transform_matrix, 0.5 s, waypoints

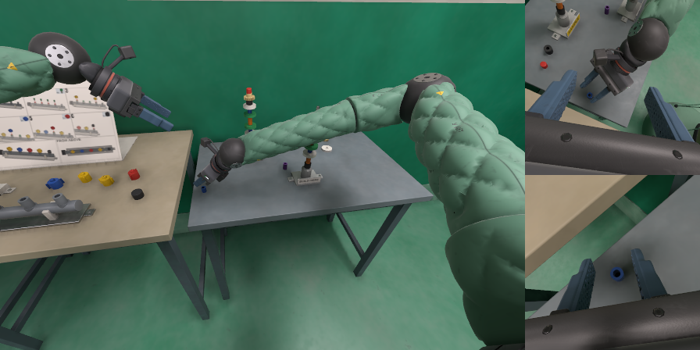R 733 105 63, 37 60 -71, 85 -53 0, 43. L 687 148 316, 16 -69 -71, -97 -23 0, 80. Camera 146 -12 544, 76 -14 -64, -18 -98 0
right matrix: 0.373 0.849 0.375 0.733 0.603 -0.529 0.597 0.105 0.705 0.003 -0.709 0.063; gripper: 0.043
left matrix: 0.160 -0.974 0.159 0.687 -0.689 -0.226 -0.689 0.148 0.707 0.000 -0.707 0.316; gripper: 0.080

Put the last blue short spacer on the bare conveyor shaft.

right matrix: 0.373 0.849 0.374 0.733 0.603 -0.529 0.598 0.106 0.705 0.002 -0.709 0.021; gripper: 0.036
left matrix: 0.160 -0.974 0.159 0.688 -0.690 -0.226 -0.688 0.147 0.706 0.000 -0.708 0.317
